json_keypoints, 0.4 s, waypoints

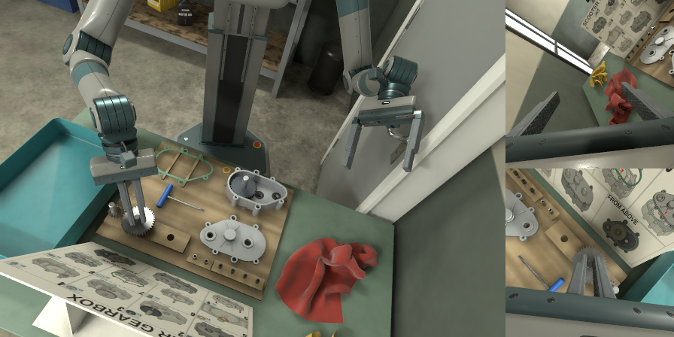R 704 -247 65, 43 14 -89, 31 -95 0, 13. L 643 288 268, 88 -32 -36, -48 -55 -68, 128. Base. Camera 1041 -103 757, -58 17 -79, 4 98 18
{"right": {"points": [652.3, -264.3, 172.5, 698.5, -231.5, 65.4, 708.9, -263.2, 65.4]}, "left": {"points": [538.2, 325.7, 311.1, 607.9, 246.9, 217.3, 678.9, 328.5, 318.2]}, "base": [0.0, 0.0, 0.000]}

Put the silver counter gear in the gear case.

{"right": {"points": [649.8, -257.5, 236.0, 698.1, -230.8, 129.0, 704.4, -249.8, 129.0]}, "left": {"points": [537.7, 325.9, 311.6, 607.4, 247.1, 217.7, 678.5, 328.7, 318.6]}, "base": [0.2, 0.0, 0.000]}
